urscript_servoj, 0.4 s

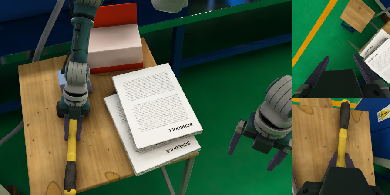R joints 21 16 -43 48 16 -37 -5, 374 -208 24, 38 -3 -92, 53 -81 24, 23. L joints 23 51 -33 100 54 -92 29, 308 288 212, 0 0 -100, 0 -100 0, 80. Torso joints 727. Camera 693 216 848, -54 -28 -80, -45 89 0
servoj([0.3606, 0.2852, -0.7474, 0.8297, 0.2814, -0.6496, -0.0801]) # right
rq_move(181) # right
servoj([0.4059, 0.8876, -0.5828, 1.7475, 0.9492, -1.6113, 0.4993]) # left
rq_move(0) # left
set_torso([0.727])

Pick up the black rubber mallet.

servoj([0.2894, 0.4372, -0.7053, 1.3172, 0.2876, -0.9878, -0.0117]) # right
rq_move(254) # right
servoj([0.4069, 0.8865, -0.5833, 1.7460, 0.9486, -1.6110, 0.4988]) # left
